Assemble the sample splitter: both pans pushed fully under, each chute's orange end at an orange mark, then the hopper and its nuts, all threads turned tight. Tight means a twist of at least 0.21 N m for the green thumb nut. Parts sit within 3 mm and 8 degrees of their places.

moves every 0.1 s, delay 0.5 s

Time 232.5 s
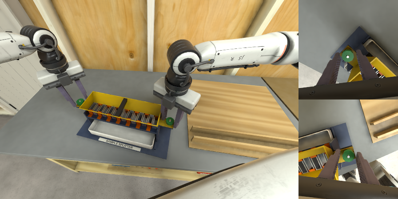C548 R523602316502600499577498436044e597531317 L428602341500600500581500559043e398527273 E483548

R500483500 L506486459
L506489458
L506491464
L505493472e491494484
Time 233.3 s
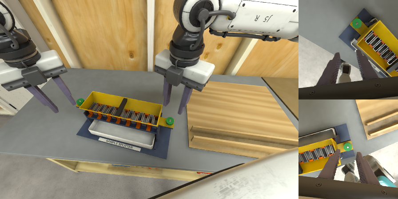C548 R524582316502600500578498438044e597522316 L432582316500600501581500559043e386516256 E483548

hold
hold
hold
hold
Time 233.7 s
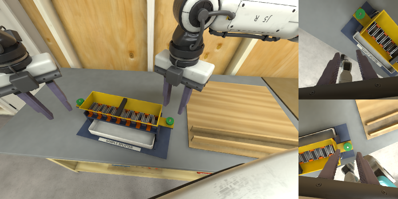C548 R524582316502600500578498438044e597522315 L432581312500600500581500559043e384515254 E483548

hold
hold
hold
hold
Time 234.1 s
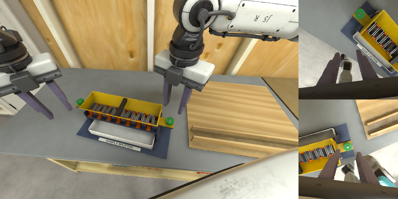C548 R524582316502600500578498438044e597522316 L432581312500600500581500559043e384515254 E483548

hold
hold
hold
hold
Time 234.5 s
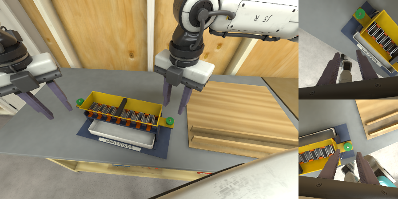C548 R524582316502600500578498438044e597522316 L432582312500600500581500559043e384515254 E483548

done
